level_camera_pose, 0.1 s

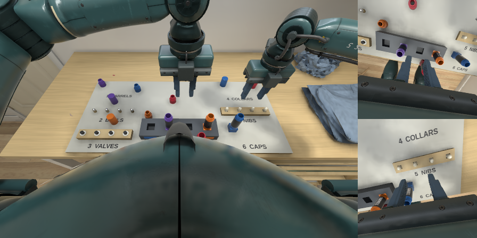R 251 350 323, 0 100 0, 100 0 -1, 46. L 16 279 271, 1 100 1, 100 -1 0, 26. Base. Head 0 57. Camera 479, 0 84 54, 100 0 0
R563587331500600500600500499046 L504570318501600501600499500026 B500500500 E500500

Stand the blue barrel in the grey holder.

R555586320500600500600500498046 L491573321501600500600499500026
